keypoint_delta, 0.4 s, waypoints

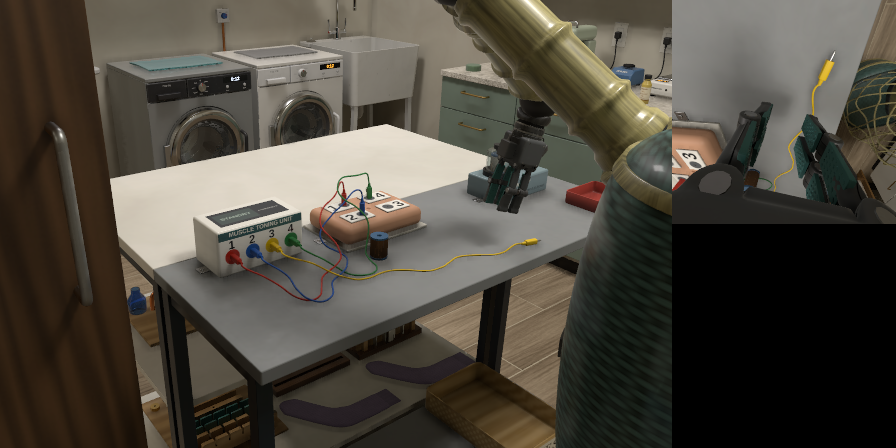R 368 518 1326, -27 96 -9, 36 1 -93, 40. Base. Camera 1478, 0 40 92, 100 0 0

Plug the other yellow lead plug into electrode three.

R518535464563509524565509524 B500500500
